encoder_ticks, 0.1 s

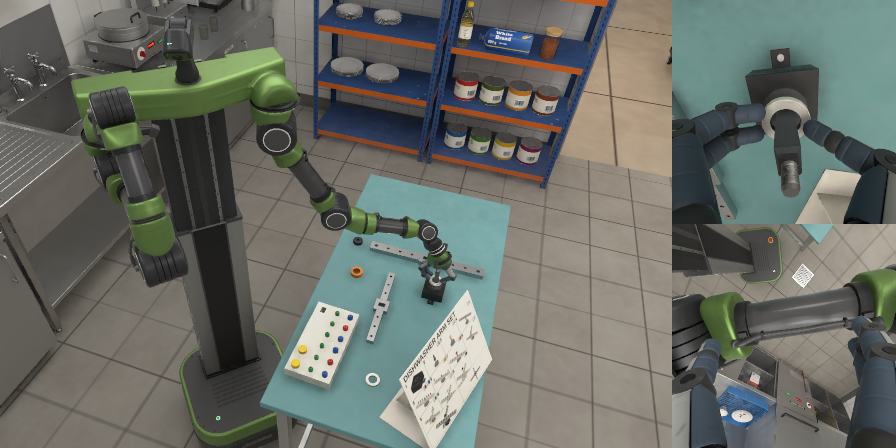R joints -4 81 128 -3 111 2, 253 -201 1659, 0 0 -100, 100 0 0, 126, tips 0 -75 146, 12 74 147, -12 74 147. L joints 70 23 55 31 -46 130, 314 747 925, 1 2 -100, 82 58 2, 34, tips 0 26 130, 12 -24 131, -12 -25 132. Torso joints 844. Base. Camera 1366 -211 2451, -66 33 -68, 42 91 3
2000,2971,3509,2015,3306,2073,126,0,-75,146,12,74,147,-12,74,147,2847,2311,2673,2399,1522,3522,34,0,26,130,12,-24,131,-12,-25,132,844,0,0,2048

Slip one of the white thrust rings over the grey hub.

2000,2971,3509,2015,3306,2073,126,0,-75,146,12,74,147,-12,74,147,2847,2317,2648,2409,1538,3509,19,0,22,128,12,-21,129,-12,-22,131,844,0,0,2048
